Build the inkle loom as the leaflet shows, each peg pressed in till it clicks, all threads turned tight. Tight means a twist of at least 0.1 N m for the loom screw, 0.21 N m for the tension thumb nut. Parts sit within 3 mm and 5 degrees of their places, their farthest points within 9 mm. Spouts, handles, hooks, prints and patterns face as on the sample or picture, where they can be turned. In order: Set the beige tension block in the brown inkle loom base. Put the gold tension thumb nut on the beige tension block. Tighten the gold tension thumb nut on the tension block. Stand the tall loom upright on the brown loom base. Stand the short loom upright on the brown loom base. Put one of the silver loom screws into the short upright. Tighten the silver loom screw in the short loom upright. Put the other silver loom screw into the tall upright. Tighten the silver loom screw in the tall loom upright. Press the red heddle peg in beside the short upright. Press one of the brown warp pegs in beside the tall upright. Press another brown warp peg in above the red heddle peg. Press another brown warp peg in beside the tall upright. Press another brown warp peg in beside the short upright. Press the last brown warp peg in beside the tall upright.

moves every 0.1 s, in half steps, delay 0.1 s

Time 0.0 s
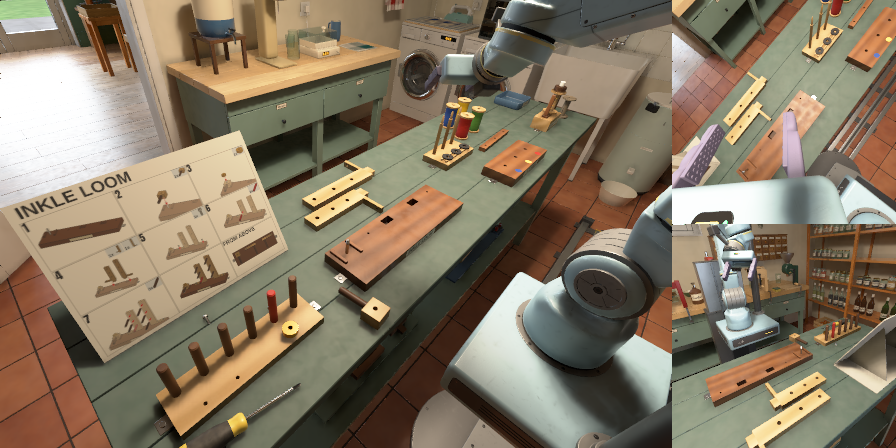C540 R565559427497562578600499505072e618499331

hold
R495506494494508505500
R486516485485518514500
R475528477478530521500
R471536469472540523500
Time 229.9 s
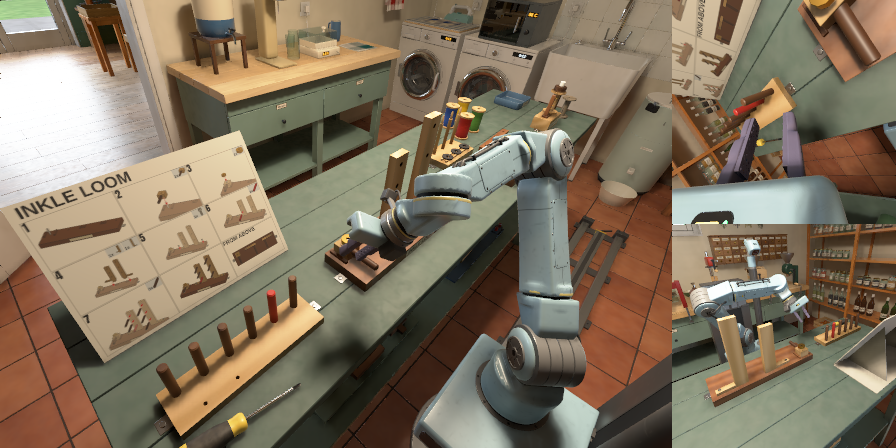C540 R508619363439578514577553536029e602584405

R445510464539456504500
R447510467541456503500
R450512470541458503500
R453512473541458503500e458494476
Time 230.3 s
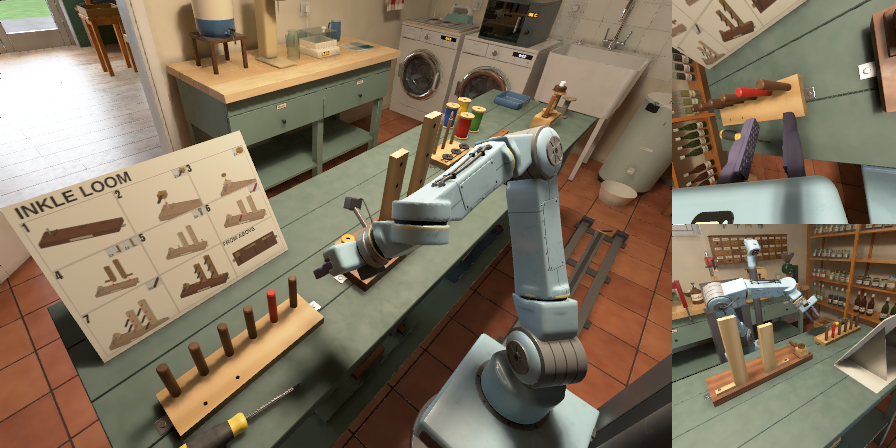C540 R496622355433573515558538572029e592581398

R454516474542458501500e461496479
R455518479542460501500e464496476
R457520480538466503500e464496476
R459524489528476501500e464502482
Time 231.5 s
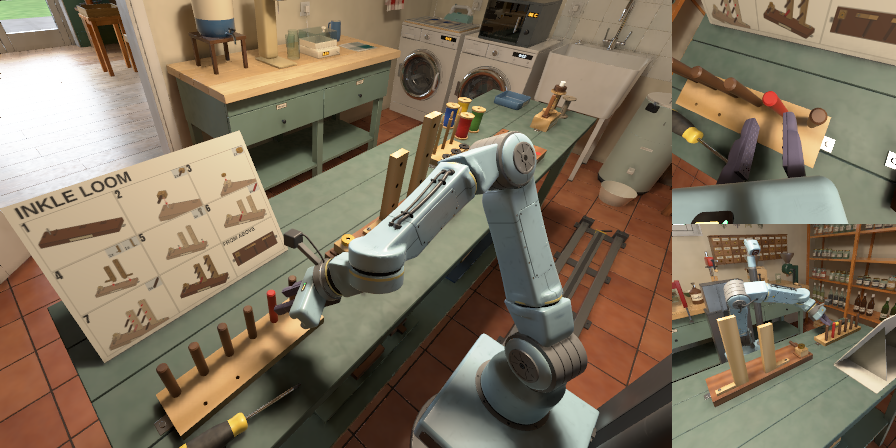C540 R479631349426565517524501597029e578581391

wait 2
R487510504
R476518509500502500500
R471524508
R474520505
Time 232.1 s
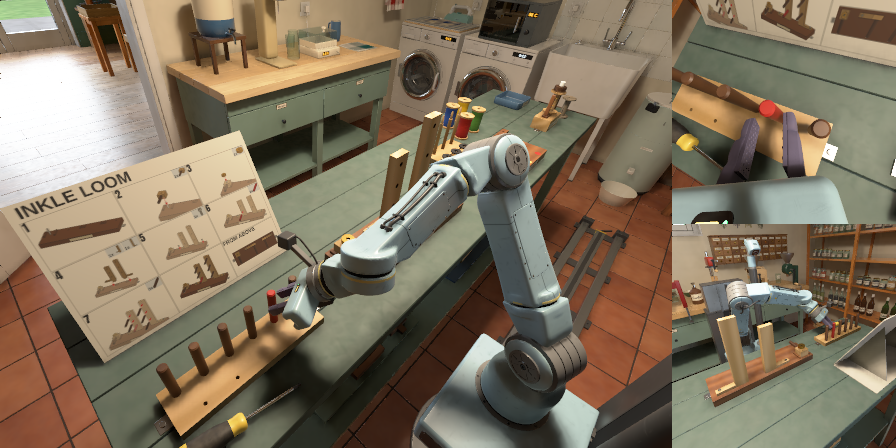C540 R475634350426565518525501597029e574583391

R477518502
R483514499
hold
hold
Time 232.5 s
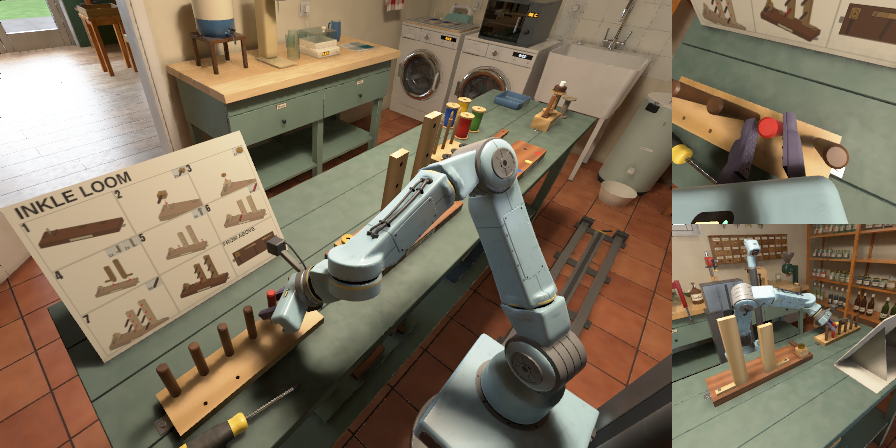C540 R471637351426565518525501597029e570585391

R500500500
R499500499501500501471
hold
hold
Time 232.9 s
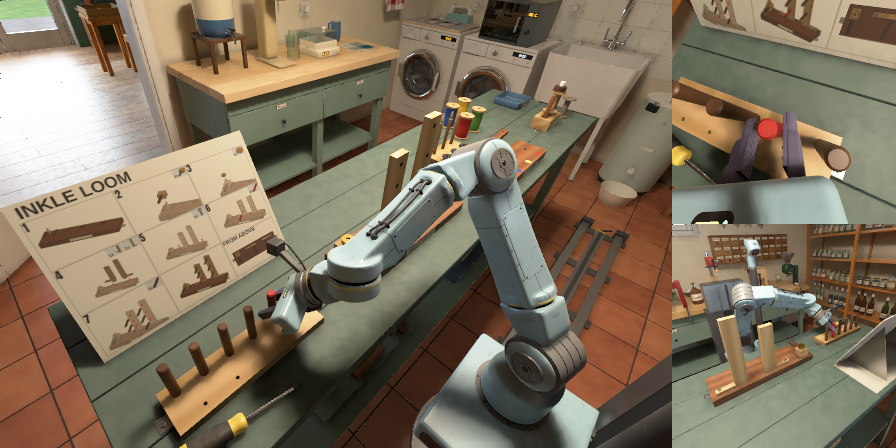C540 R471637350425564518525501597018e570585391

hold
hold
hold
hold
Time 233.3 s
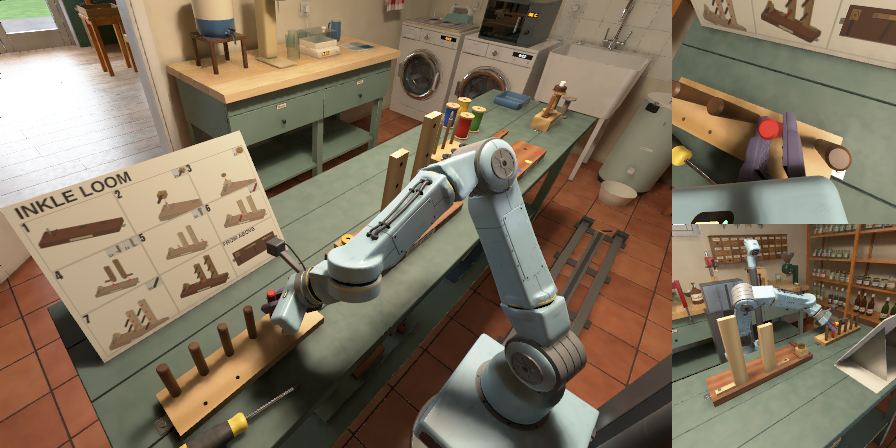C540 R471637350425564518525501597014e570585391

hold
R500480500e504498504
R501460501497502500500
R511446506487512501500
R520440509476524503500
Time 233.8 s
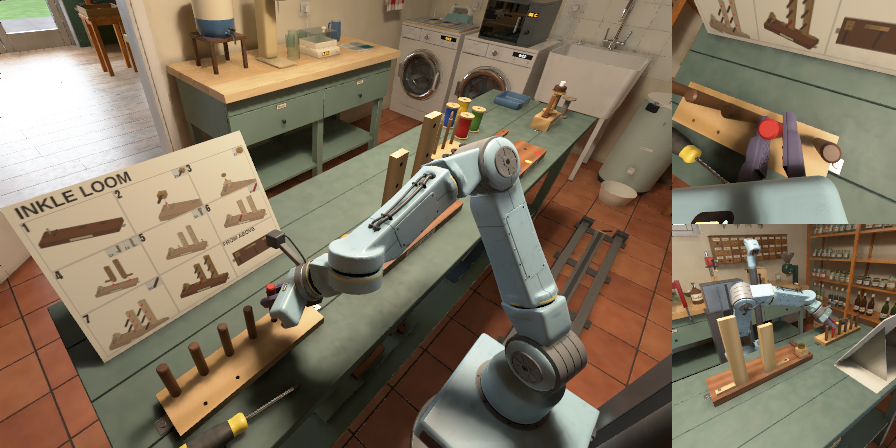C540 R472629351426565518528505596014e573583391

R526448514469534505500e531488501
R529458516464540506500
R535466520462542506500
R540470520462542509500
